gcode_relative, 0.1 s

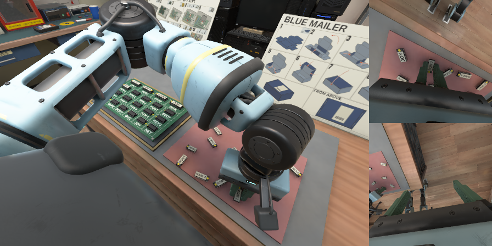R 436 -317 283, 0 0 -100, 0 -100 0, 110. L 375 39 32, -1 0 -100, -26 97 0, 15. Base. Head 39 46. Camera 190 51 410, 53 44 -73, 63 -77 0

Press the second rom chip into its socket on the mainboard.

T2 G91 G1 X-0.1 Y-0.1 Z4.2 A0.0 B0.0 C0.0 S9.1
